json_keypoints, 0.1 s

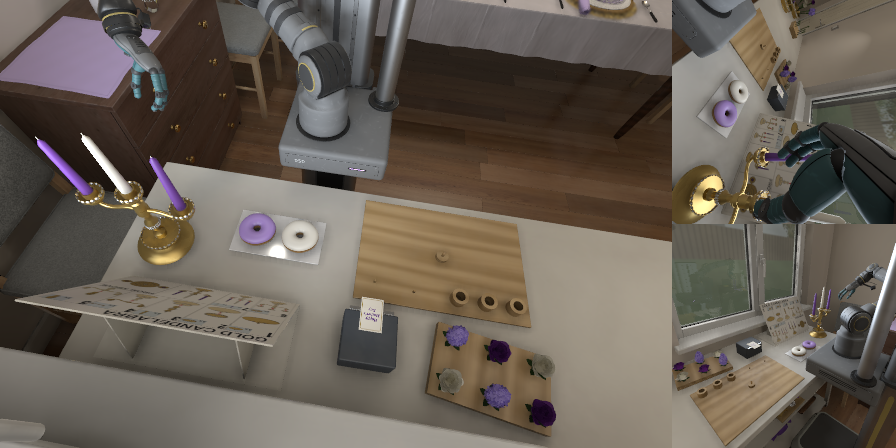R 252 -338 1110, 43 -19 -88, 43 90 1, 50, tips 12 8 104, 18 71 106, 3 70 106. Base. Camera 775 109 1597, -52 -3 -86, -15 99 5
{"arm": {"points": [200.6, -315.0, 1215.6, 237.2, -369.7, 1109.3, 267.3, -306.4, 1110.3], "thumb": [12.4, 7.8, 104.2], "index": [18.1, 70.5, 105.6], "middle": [3.2, 70.4, 105.5]}, "base": [0.0, 0.0, 0.000]}

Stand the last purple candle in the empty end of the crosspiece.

{"done": true}
